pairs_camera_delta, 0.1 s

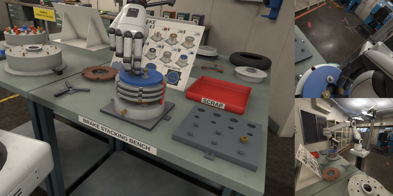R -42 -103 683, -8 89 45, -16 43 -89, 19, tips 21 46 176, 34 86 178, 9 86 178, -14 58 88, -30 56 82. Base. Camera 1264, 7 -89 -46

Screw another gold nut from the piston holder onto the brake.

position x=+0 y=+1 z=+1 rotation rx=+0.3 ry=-4.9 rz=-2.5 grip=+1 thumb thumb_x=+0 thumb_y=+0 thumb_z=+0 index index_x=-1 index_y=+1 index_z=+0 middle middle_x=+0 middle_y=+0 middle_z=+0 ring ring_x=+0 ring_y=+0 ring_z=+3 little little_x=+1 little_y=+0 little_z=+2 | base forward=+0 left=+0 turn_left=+0.0
